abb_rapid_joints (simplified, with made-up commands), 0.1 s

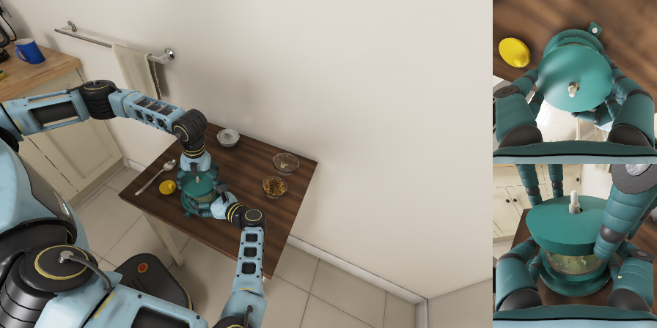R joints 43 62 -69 98 148 -52 -10, 427 -111 41, -1 95 -30, 100 1 0, 89, tips 19 -51 131, 19 54 132, -19 58 131, -19 -57 131. L joints 84 -1 -85 78 -96 94 33, 427 -93 92, -3 0 -100, 69 -72 -2, 94, tips 20 54 131, 19 -56 131, -19 -55 132, -19 53 132. Torso joints 632. Base. Camera 190 -484 679, 51 42 -75, 67 -74 3
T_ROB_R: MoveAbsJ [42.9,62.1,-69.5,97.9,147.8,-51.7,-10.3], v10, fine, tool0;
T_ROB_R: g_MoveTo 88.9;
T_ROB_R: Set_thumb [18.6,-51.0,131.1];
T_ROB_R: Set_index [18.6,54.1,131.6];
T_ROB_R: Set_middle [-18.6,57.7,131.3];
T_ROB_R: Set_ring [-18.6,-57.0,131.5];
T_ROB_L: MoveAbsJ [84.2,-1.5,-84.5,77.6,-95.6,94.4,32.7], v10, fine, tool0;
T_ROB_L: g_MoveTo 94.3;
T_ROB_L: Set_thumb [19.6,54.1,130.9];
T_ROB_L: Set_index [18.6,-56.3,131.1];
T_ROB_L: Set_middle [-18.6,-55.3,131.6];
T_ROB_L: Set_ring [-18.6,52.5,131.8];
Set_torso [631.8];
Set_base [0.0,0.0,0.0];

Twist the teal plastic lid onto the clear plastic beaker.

T_ROB_R: MoveAbsJ [42.7,61.9,-69.4,97.7,148.1,-51.8,-10.6], v10, fine, tool0;
T_ROB_R: g_MoveTo 73.9;
T_ROB_R: Set_thumb [18.5,-6.9,125.0];
T_ROB_R: Set_index [18.6,-14.2,113.1];
T_ROB_R: Set_middle [-19.6,-7.1,117.3];
T_ROB_R: Set_ring [-19.6,5.2,118.7];
T_ROB_L: MoveAbsJ [85.1,-1.5,-85.7,77.8,-95.0,94.1,2.7], v50, fine, tool0;
T_ROB_L: g_MoveTo 79.5;
T_ROB_L: Set_thumb [18.8,9.5,125.8];
T_ROB_L: Set_index [18.6,10.7,115.8];
T_ROB_L: Set_middle [-18.6,10.2,116.0];
T_ROB_L: Set_ring [-18.6,-10.2,115.8];
Set_base [0.0,-0.2,0.0];
